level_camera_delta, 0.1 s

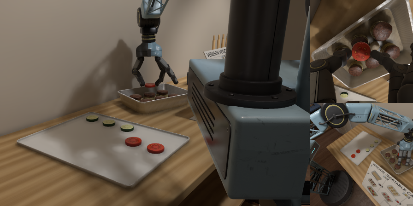R -17 301 1254, 4 100 0, 100 -4 2, 43, tips 0 -35 176, 30 113 166, 0 32 178, -30 113 166. Camera 398, 1 31 95, 100 -2 0

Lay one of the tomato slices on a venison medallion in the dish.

R499505500500500500485t500502500i500500500m500498499r500501499
